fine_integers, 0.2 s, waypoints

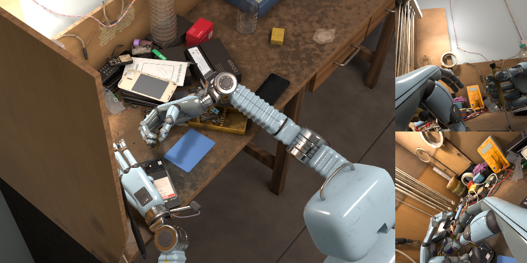R 782 -1 861, -54 84 0, 81 52 -26, 4, tips 17 76 127, 24 94 124, 7 100 128, -11 108 123, -28 111 106. L 791 80 822, 59 -55 -60, -73 -6 -68, 108, tips 15 -30 126, 25 -155 128, 6 -155 127, -9 -63 72, -21 -61 62. Camera 79 683 2145, 39 -47 -79, -77 -64 0
78234,-119,86068,-9461,-12883,-5763,446,1734,7627,12724,2398,9418,12442,741,10027,12774,-1136,10835,12256,-2774,11132,10602,79066,7966,82205,-17401,20757,-13531,10800,1484,-3035,12638,2456,-15520,12776,618,-15525,12698,-932,-6282,7165,-2065,-6095,6236

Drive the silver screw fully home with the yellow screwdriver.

78387,-127,86032,-9399,-12770,-5773,0,1910,8303,12512,2265,8611,12145,805,10041,12730,-1134,10846,12260,-2764,11062,10632,79122,7942,82069,-17375,20733,-13543,10800,1413,-2859,12604,2451,-15519,12779,615,-15523,12694,-958,-6299,7118,-1993,-6105,6234
